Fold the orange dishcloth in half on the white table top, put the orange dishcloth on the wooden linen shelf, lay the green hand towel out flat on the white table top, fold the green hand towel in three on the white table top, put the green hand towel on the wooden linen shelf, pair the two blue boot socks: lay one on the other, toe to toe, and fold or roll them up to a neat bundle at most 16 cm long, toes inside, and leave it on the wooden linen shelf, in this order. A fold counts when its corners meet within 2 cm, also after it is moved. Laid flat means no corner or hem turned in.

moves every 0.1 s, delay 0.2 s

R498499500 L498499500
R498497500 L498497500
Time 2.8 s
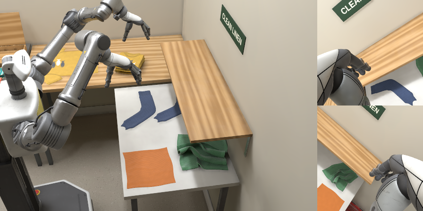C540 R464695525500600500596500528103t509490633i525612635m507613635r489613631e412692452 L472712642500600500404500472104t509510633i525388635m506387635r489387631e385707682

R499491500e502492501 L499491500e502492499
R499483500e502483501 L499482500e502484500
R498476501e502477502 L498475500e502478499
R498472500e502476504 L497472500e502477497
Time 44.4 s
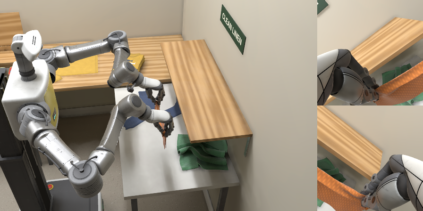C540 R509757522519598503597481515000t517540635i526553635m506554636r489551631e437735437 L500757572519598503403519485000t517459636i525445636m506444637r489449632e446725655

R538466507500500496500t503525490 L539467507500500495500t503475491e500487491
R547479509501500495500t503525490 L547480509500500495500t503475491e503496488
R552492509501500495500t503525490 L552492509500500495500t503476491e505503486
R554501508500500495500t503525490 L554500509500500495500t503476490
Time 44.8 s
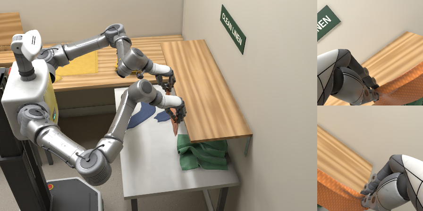C540 R523740524523597504596477515000t517540635i526553635m506554636r489551631e443729444 L515740575524597504404524485000t517459636i525445636m506444637r489449632e445713652

R554503508500500495500t503525490 L553503509501500495500t503476490
R553504509501500494500t503525490 L552505510501500495500t503476490
R552505509501501494500t503525490 L553505510500500494500t503476491e508511473
R546511508t503525490 L546511508t503475491
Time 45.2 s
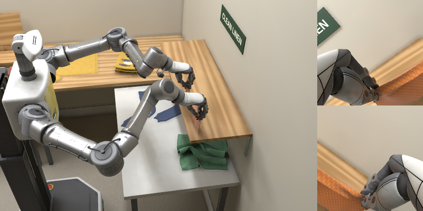C540 R547740528528596505595472515000t517540635i526553635m506554636r489551631e453731456 L538740578528596505405529485000t517459635i525445636m506444637r489449632e447715645

R534520507499500499500t503525490 L534520506500500498500t503475491
R515528503499500502500t503525490 L515529504500500502500t503475491
R495532500499500506500t503525490e502511503 L495532501499500506500t503476491
R481530498499500509500t503525490e499508496 L481530498498500509500t503476490
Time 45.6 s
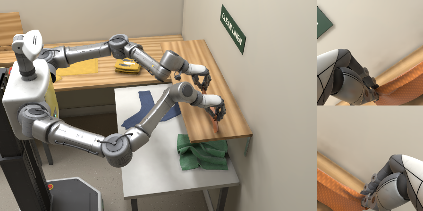C540 R565746531530595505594470515000t517540635i526553635m506554636r489551631e460734469 L556746581530595505406530485000t517459636i525445636m506444637r489449632e449719635

R474524497498500510500t503525490e498503493 L474525497498500511500t503476490
R472521497498500512500t503525490e498502495 L472521497498500512500t503476491
R473517497498500513500t503525490 L473517498498500512500t503475491
R479515498498500511500t503525490 L478515498498500511500t503475491
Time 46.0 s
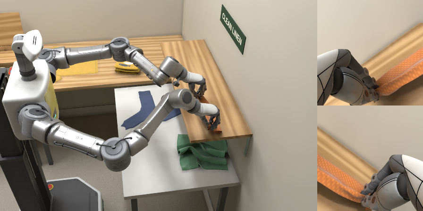C540 R557759529517599502597483515000t517540635i526553635m506554636r489551631e459737467 L548759580517599503403517485000t517459635i525445636m506444637r489449632e450725637

R486513499499500507500t503525490 L486515499499500508500t503475491
R492510500499500504500t503525490 L492511500t503476491
Rt503525490 L496504500500500502500t503476491
Rt503525491 Lt503476490
